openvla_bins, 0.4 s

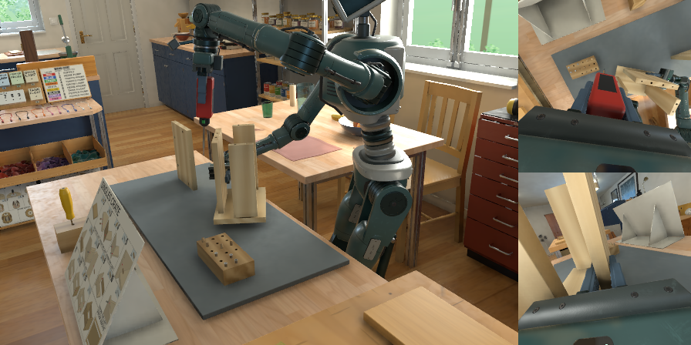R -126 23 1633, -1 30 -95, -100 6 3, 18. L -150 -203 1287, -9 94 34, 6 -33 94, 42. Base. Camera 737, -5 -93 -37

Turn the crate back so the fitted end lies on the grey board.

128 133 130 128 128 128 0 128 128 128 128 128 128 74 128 128 128
